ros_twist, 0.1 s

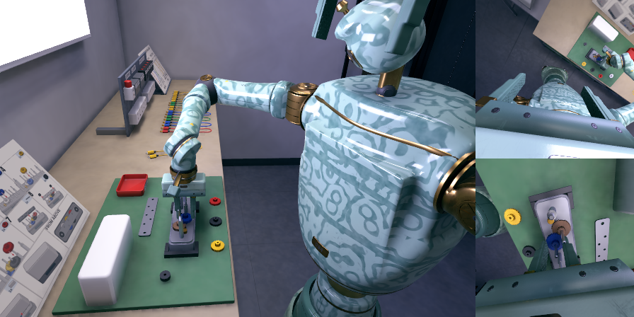R 417 -258 86, 1 0 -100, 94 -34 1, 28. L 298 107 595, 17 0 -99, 0 -100 0, 110. Base. Camera 594 389 631, -40 -78 -48, -90 44 4

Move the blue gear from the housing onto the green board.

right_twist: {linear: {x: 0.000, y: 0.000, z: 0.000}, angular: {x: 0.00, y: 0.00, z: 0.00}}
right_gripper: {position: 0.008}
left_twist: {linear: {x: 0.000, y: 0.000, z: 0.000}, angular: {x: 0.00, y: 0.00, z: 0.00}}
left_gripper: {position: 0.110}
cmd_vel: {linear: {x: 0.000, y: 0.000}, angular: {z: 0.00}}
